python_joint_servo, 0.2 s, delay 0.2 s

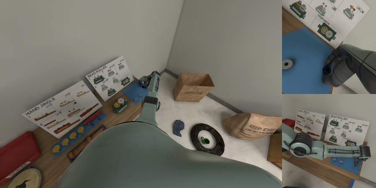R joints 25 44 41 34 -68 -69, 751 -183 19, 0 0 -100, 81 58 0, 44, tips 20 24 149, 31 87 150, 8 88 150, -13 49 80. Torso joints 679. Camera 99 -15 842, 55 -12 -82, -21 -98 0
arm.servo_j([0.433, 0.760, 0.713, 0.594, -1.189, -1.204])
arm.gripper.move(0.044)
arm.move_thumb(0.020, 0.024, 0.149)
arm.move_index(0.031, 0.087, 0.150)
arm.move_middle(0.008, 0.088, 0.150)
arm.move_ring(-0.013, 0.049, 0.080)
torso.move(0.679)

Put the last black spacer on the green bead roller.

arm.servo_j([0.433, 0.760, 0.705, 0.595, -1.183, -1.207])
arm.gripper.move(0.031)
arm.move_thumb(0.020, 0.031, 0.149)
arm.move_index(0.031, 0.080, 0.150)
arm.move_middle(0.008, 0.080, 0.150)
